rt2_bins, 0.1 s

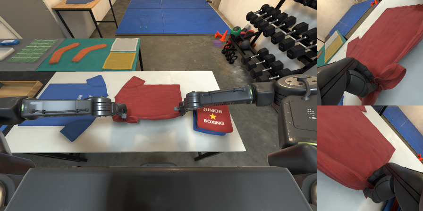R 441 -142 44, -27 -3 -96, 96 8 -27, 1, tips 13 35 102, 18 49 105, 3 50 105, -11 46 103, -23 47 91. L 398 194 92, -18 3 -98, -97 14 18, 0, tips 13 -35 103, 18 -47 105, 4 -48 104, -11 -44 102, -23 -45 92. Base. Head 0 57. Camera 124 0 623, 55 0 -84, 0 -100 0

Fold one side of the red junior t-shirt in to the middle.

0 130 128 129 128 133 128 255 128 128 128 128 128 128 128 128 128 128 128 128 128 128 128 133 128 131 128 131 129 255 128 128 128 128 128 128 128 128 128 128 128 128 128 128 128 128 128 128 128 128
